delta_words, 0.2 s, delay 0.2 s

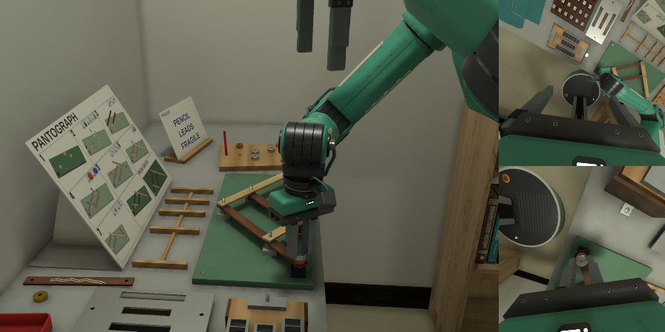R 90 511 790, -1 100 0, -87 0 -49, 23. L 90 124 659, 0 100 0, -21 0 98, 110. Base. Camera 1361, 0 40 92, 100 0 0

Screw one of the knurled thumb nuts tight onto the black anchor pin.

R right 1 down 3 near 1 cw 41 close 7 L right 0 B500500500
